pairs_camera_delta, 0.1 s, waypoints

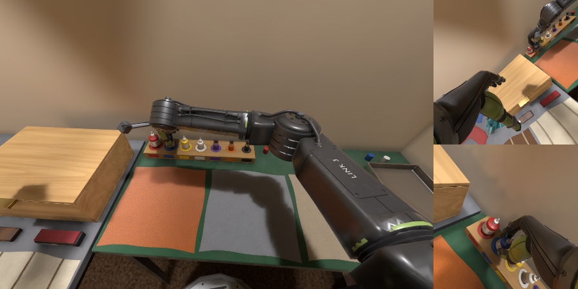R -173 -15 626, -1 65 76, -31 -73 61, 22, tips 15 27 124, 24 63 125, 6 65 125, -10 43 56, -22 42 51. L -485 21 234, 0 71 70, -21 69 -70, 96, tips 15 12 123, 21 -106 124, 4 -106 125, -13 -107 122, -28 -104 102. Base. Head -8 45. Camera 494, 0 -71 -71

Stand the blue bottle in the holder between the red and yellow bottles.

R: position x=+0 y=-1 z=-1 rotation rx=+0.6 ry=-0.1 rz=+0.1 grip=-13 thumb thumb_x=+0 thumb_y=-1 thumb_z=+0 index index_x=+0 index_y=-1 index_z=+0 middle middle_x=+0 middle_y=-1 middle_z=+0 ring ring_x=+0 ring_y=+0 ring_z=+0 little little_x=+1 little_y=-1 little_z=+1 | L: position x=+1 y=+0 z=-1 rotation rx=+0.3 ry=-0.2 rz=-0.4 | base forward=+0 left=+0 turn_left=+0.1 | head pan=+0.0 tilt=-0.7
